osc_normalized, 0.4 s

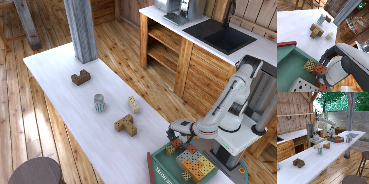R 539 3 80, -4 -1 -100, 5 -100 1, 42, tips 21 35 176, 34 98 178, 9 99 178, -15 61 80, -31 59 73. Base. Camera 1121 486 1133, -40 -61 -69, -84 55 1

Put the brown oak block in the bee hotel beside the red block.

[0.106, -0.289, 0.307, 0.010, -0.021, 0.021, 0.04, 0.000, -0.037, 0.000, 0.000, 0.035, 0.000, 0.000, 0.035, 0.000, 0.006, -0.013, 0.040, 0.003, -0.007, 0.035, 0.000, 0.000, 0.000]
